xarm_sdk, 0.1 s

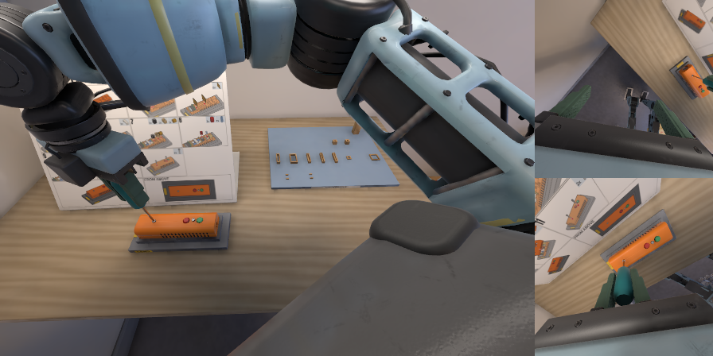R 514 30 141, 0 0 -100, -81 -58 0, 25. L 469 289 265, 0 0 -100, 0 -100 0, 110. Base. Head -34 48. Camera 219 -44 410, 55 -38 -74, -56 -83 0
right.set_servo_cartesian([514.4, 29.9, 140.9, 180.0, 0.2, -54.4])
right.set_gripper_position(190)
left.set_servo_cartesian([468.8, 288.6, 265.1, 180.0, 0.0, 0.0])
left.set_gripper_position(850)
base.move(0.0, 0.0, 0.0)
head.move(-34.3, 48.1)

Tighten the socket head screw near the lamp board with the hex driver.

right.set_servo_cartesian([513.6, 29.3, 140.9, 180.0, 0.2, -80.4])
right.set_gripper_position(3)
left.set_servo_cartesian([468.9, 288.5, 265.0, 180.0, 0.0, 0.0])
base.move(0.1, 0.0, 0.0)
